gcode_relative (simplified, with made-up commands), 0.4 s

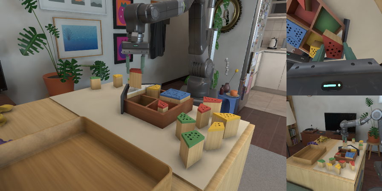R 533 -239 189, 0 -1 -100, 47 -89 0, 49. Base. Camera 1226 74 354, -87 -34 -35, -37 93 2

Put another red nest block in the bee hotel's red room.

G91 G1 X19.5 Y101.8 Z-9.2 A-0.2 B0.1 C-20.0 S39.6
